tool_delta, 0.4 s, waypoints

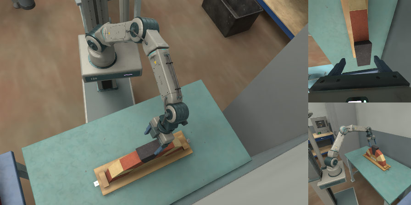R 94 943 267, -30 92 -24, 44 -8 -89, 88. Base. Camera 1234, 10 90 43, 99 -11 0

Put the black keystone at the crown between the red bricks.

R491447457476500510500 B500500500
